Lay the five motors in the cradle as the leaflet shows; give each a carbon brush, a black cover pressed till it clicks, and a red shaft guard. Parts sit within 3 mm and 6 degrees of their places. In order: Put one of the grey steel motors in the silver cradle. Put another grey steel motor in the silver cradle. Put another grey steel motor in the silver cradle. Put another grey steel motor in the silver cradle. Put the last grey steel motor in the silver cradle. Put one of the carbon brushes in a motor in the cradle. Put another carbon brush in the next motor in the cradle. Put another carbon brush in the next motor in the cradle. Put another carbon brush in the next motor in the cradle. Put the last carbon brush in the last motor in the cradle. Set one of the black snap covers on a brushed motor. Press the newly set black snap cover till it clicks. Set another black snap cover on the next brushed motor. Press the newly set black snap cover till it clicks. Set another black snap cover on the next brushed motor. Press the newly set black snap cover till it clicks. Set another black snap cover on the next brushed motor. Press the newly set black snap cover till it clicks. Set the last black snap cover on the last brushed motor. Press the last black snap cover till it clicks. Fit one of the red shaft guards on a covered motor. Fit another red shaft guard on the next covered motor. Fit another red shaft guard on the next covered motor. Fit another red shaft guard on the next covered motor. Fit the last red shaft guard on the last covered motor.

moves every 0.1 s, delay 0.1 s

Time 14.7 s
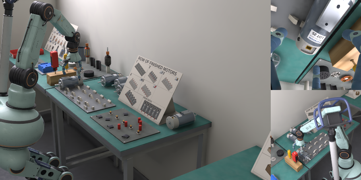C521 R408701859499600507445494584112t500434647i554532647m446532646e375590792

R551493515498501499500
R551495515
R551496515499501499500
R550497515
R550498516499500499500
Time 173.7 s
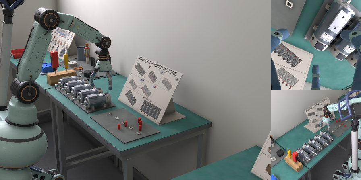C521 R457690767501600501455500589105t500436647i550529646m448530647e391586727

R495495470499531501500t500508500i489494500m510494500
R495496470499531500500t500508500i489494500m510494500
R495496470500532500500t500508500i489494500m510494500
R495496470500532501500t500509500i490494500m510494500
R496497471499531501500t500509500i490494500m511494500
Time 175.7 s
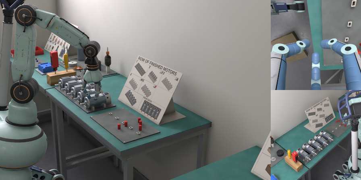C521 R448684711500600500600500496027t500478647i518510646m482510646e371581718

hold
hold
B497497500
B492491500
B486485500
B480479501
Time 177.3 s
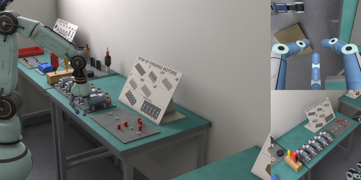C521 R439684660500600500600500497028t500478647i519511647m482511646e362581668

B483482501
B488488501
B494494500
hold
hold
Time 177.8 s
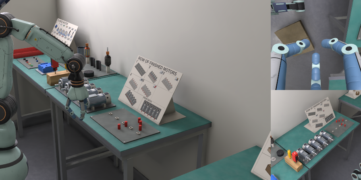C521 R437684653500600500600500497028t500478647i519511647m481511646e361581660

hold
hold
R501500501
R509502509499502500500
R518505517499504501500
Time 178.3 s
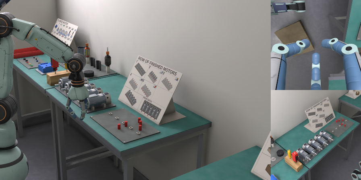C521 R439685655500600500600500496028t500478647i519511647m481511646e362581660

R526510525499506502500
R531513531498507501500
R534515534498508501500
R535516535498509501500
R536517535498509501500
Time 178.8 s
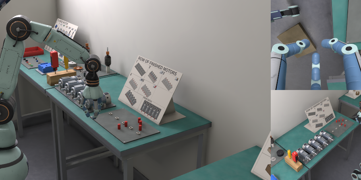C521 R455692671497600496598503482028t500478647i519511647m481511646e383586663

R535517535499508501500
R535518535499508502500
R535518535499508502500
R536517535499508501500
R536517535499509501500
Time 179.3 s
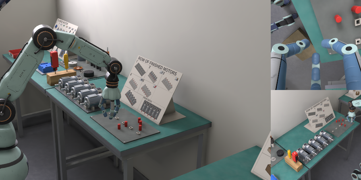C521 R474701690492599493594506467028t500478647i519511647m481511646e405600672

R535516534499508501500
R532514531499507501500
R527510526499506501500
R520506519500505501500
R511503510
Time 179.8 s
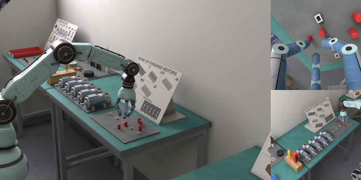C521 R490707705487599492589508455028t500478647i519511647m481511646e420618681

hold
R500500501
hold
R500502500
R499514500
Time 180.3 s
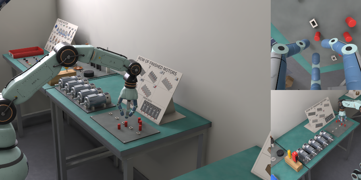C521 R491708706488599492589507454028t500478647i519511647m481511646e421619681

R499526501
R499529501
R500525500
R500514500
R500505500
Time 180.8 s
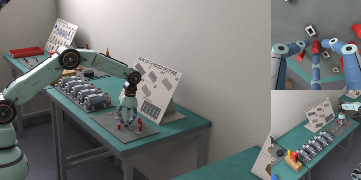C521 R490720707488599492589508455028t500478647i519511647m481511646e424623683

hold
hold
Rt500506500i496498500m504498500
hold
Rt500506500i495498500
R499500499t500506500i495497500m504498500
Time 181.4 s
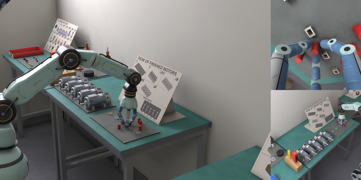C521 R490720707488599492589507455019t500483647i515509647m485509646e424623683

Rt500506500i496497500m504498500
R500500500t500506500i495497500m504498501
Rt500506500i495497500m504497500
Rt500503498i496498498m503498498
Rt500506496i492495495m508495495
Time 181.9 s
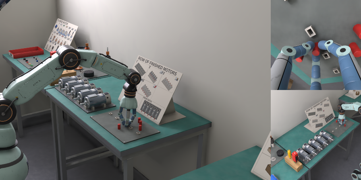C521 R490720707488599492589507455011t500489648i512507648m487508648e423623682

Rt500507495i491495494m509495494
R500499500m508495495
R500495500t500506497
R500490500
R500483500
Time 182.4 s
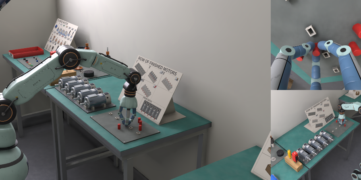C521 R490718707488599492589507455010t500489646i511506647m488507646e423622682

R498478503
R487480515505500497500
R475485529511499493500
R466486535514499491500
R462485535515500490500
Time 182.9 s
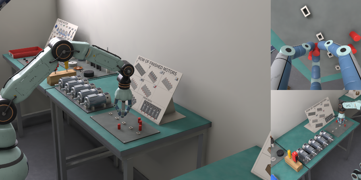C521 R481709718497600505590505456010t500489646i511506647m488507646e411609681

R461485534514500490500
R460486533514499490500
R458487533514499489500
R458487532514499489500
R459488533513498489500
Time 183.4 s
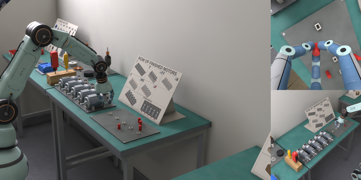C521 R459701737517593531591498458010t500489646i511506647m488507646e390592676

R460490534513498489500
R459491535513499489500
R460492535512499489500
R460494535511500489500
R460496536510501490500
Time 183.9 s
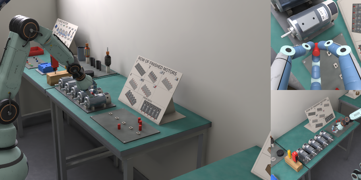C521 R438696756535579551590487458010t500489646i511506647m488507646e377587674

R458496538509501490500
R457496538508502489500
R457499536508503489500
R457502534507503490500
R456504534505504490500
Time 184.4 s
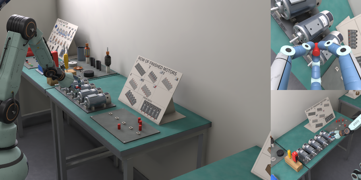C521 R415695775552562559584476451010t500489646i511506647m488507646e373589684

R456505534504504489500
R456507534504504488500
R457508534504504488500
R457509534504503488500
R458510535504503488500
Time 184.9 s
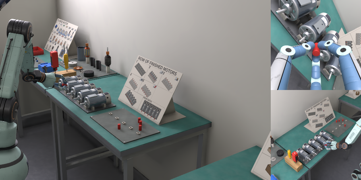C521 R391699793568545558573463443010t500489646i511506647m488507646e362600707

R461512537504503488500
R464514539504503489500
R467516541504502489500i491497495
R471519541504502489500
R476522541505502490500
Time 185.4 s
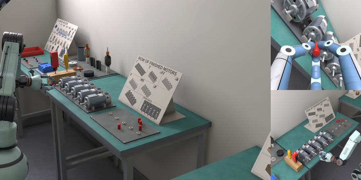C521 R372706815579525556561453436010t500489646i511507646m488507646e345623729

R480523541505502490500
R487522535505502491500
R492519527504501493500
R497511515502500496500
hold
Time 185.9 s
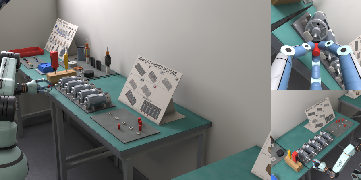C521 R365716831584510554551450430010t500489646i511507646m488507646e336648739

hold
hold
hold
hold
R500500501
R501500502i492496496m509496496
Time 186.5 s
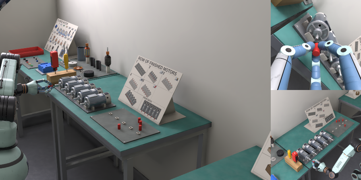C521 R366716831583510554551450431010t500489646i511507646m488507646e336648739

hold
hold
hold
R504500505501500499500
R507500509
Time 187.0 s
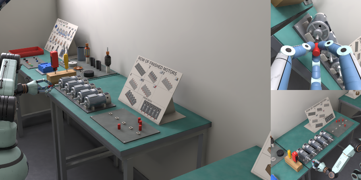C521 R366716832583509554551450430010t500489646i511507646m488508646e337649740

R507501507
R505500504500499500500
R504500503
R504500503
R505500503
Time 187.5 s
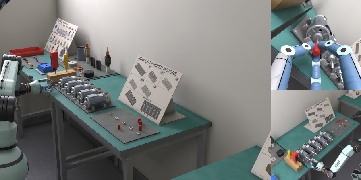C521 R369716835583509555551450430010t500489646i511507646m488508646e338651740

R505500503
R504500502
hold
R500500500
hold
hold
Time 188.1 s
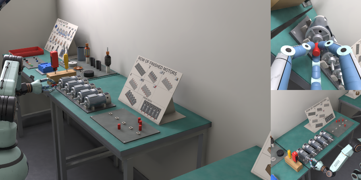C521 R371716836583509555551450431010t500489646i511507646m488508646e339651740

hold
hold
R499500499
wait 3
R504500502
R507500504
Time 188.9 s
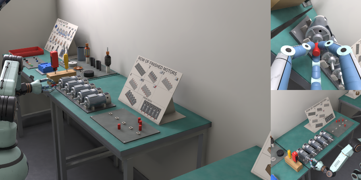C521 R371716836583509555552450431010t500489646i511507646m488508646e339651740

R508500505t499505498m509495495
R508500505
R505500503
R502500501
hold
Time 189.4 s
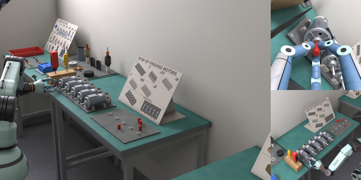C521 R374716838583509555551450431010t500489647i511507646m488507646e341652741

hold
Rt500503499i496498498m504498498
Rt500501500i499500500m501500500
Rt500498500i502501500m498501500
Rt500496500i504502500m496502500
Rt500489500i508505500m492504500
Rt500490499m492504500
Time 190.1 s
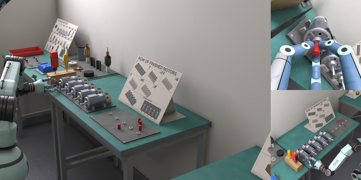C521 R374716838583509555551450430016t500486647i514508646m485509646e341652741

Rt500494499i504503500m497502500
Ri501501500
R496500498
R491500494
R484500490
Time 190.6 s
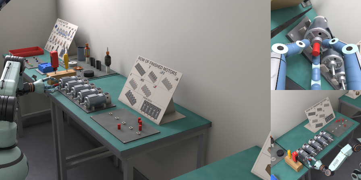C521 R373716837583509555552450431029t500478646i519511647m481512646e340652741

R479500487
R484494480498499502500
R498484469496498506500
R511477460494497510500
R519477455493497511500
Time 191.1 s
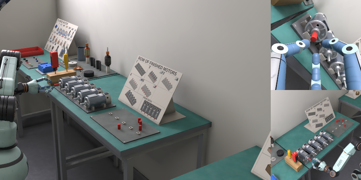C521 R367712825581516557556450434028t500478646i519511647m481511646e341633734

R524479454493498510500
R527481456494498510500
R531483457495498511500
R535485459495498511500
R538486460495497511500
